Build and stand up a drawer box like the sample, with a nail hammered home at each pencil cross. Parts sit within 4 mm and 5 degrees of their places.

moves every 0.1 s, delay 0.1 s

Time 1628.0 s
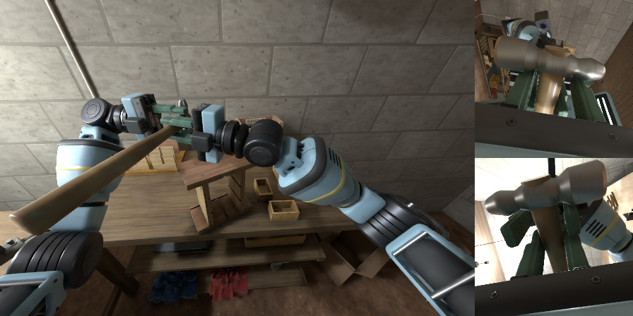C534 R456534335404497527497600500023e575573302 L469536339598500481500400500044e414582287 E496535

hold
L490500502e492496499
L480500504
L473500505
L471500505
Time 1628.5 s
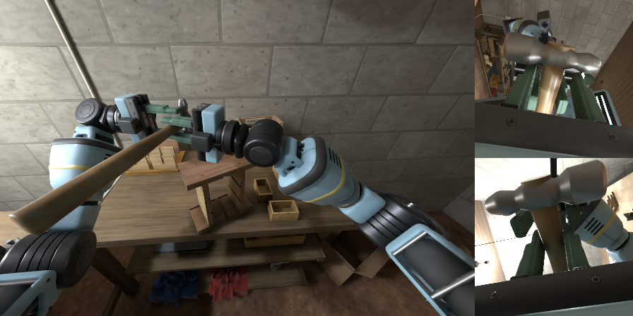C534 R456534335404497527497600500023e575573302 L461536340598500481500400500044e410580287 E496535

L465501505498499501500
L461502504495497502500
L468504499491495504500
L479506493488493506500
L484507491486491507500
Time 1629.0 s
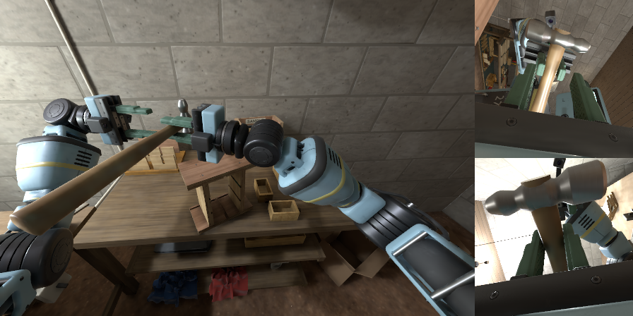C534 R456534335404497527497600500023e575573302 L445538340599503488505401512044e401578284 E496535

L484508491485491507500
L483508491485492506500
L483508491486492506500
L483508491486492507500e477503483
L483508491485492507500e477501483
